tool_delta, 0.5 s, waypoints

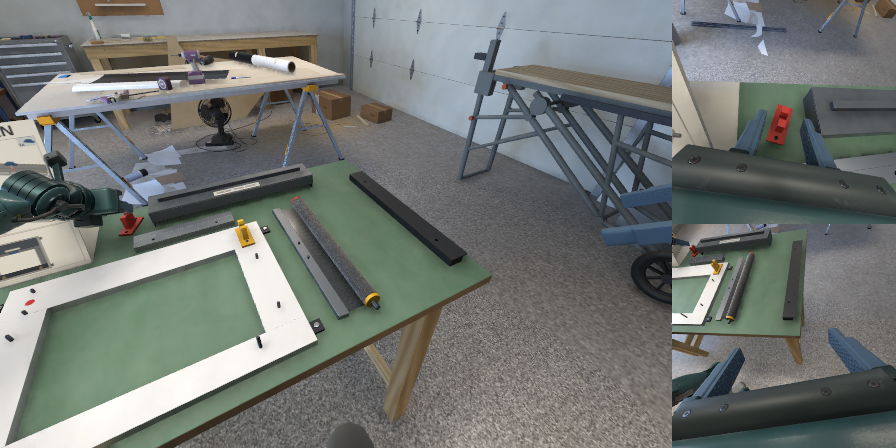R 380 225 307, -52 65 56, 73 1 68, 110. L -506 380 544, -16 65 74, 97 -2 23, 45. Base. Head 2 38. Camera 449, 0 61 79, 100 0 0

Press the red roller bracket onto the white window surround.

R500500500 L496501520493502508500
